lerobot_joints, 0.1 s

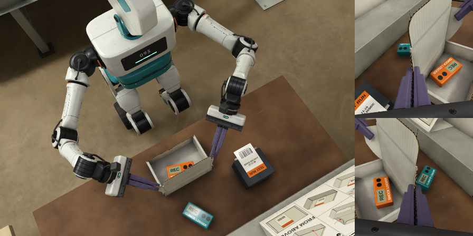R joints 76 41 -31 79 -95 86 -20, 636 -226 167, 52 59 -61, 75 -66 1, 2. L joints 86 25 -53 80 -100 71 -1, 642 16 164, 50 -62 -61, -78 -63 0, 2. Torso joints 201. Base. Camera 863 -195 1330, -33 13 -93, 50 86 -5
{"right_j1.pos": 75.6, "right_j2.pos": 41.3, "right_j3.pos": -30.7, "right_j4.pos": 78.6, "right_j5.pos": -95.2, "right_j6.pos": 85.8, "right_j7.pos": -20.4, "right_grip.pos": 2, "left_j1.pos": 86.4, "left_j2.pos": 24.8, "left_j3.pos": -53.3, "left_j4.pos": 79.7, "left_j5.pos": -100.4, "left_j6.pos": 71.4, "left_j7.pos": -0.8, "left_grip.pos": 2, "t1.pos": 200.6, "forward.pos": 0.0, "left.pos": 0.0, "turn_left.pos": 0.0}

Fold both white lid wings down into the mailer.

{"right_j1.pos": 74.5, "right_j2.pos": 43.2, "right_j3.pos": -32.4, "right_j4.pos": 87.4, "right_j5.pos": -101.4, "right_j6.pos": 83.4, "right_j7.pos": -6.7, "right_grip.pos": 0, "left_j1.pos": 87.9, "left_j2.pos": 24.9, "left_j3.pos": -56.4, "left_j4.pos": 85.7, "left_j5.pos": -108.5, "left_j6.pos": 72.3, "left_j7.pos": 14.6, "left_grip.pos": 0, "t1.pos": 200.7, "forward.pos": 0.2, "left.pos": 0.1, "turn_left.pos": 0.0}
